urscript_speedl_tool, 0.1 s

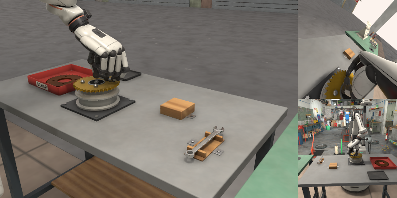R -134 327 919, 0 100 2, 93 0 -36, 0, tips 25 52 154, 26 80 157, 9 64 89, -14 60 80, -31 60 72. Base. Camera 409, -1 39 92, 100 1 0

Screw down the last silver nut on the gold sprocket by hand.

speedl(in_tool([0.000, -0.009, 0.004, 0.03, -0.01, 2.00]), a=5)
rq_move(255)
set_thumb([0.000, 0.000, 0.000])
set_index([0.000, 0.000, 0.000])
set_middle([0.000, 0.000, 0.000])
set_ring([0.000, 0.000, 0.000])
set_little([0.000, 0.000, 0.000])
set_base([0.000, 0.000, 0.00])
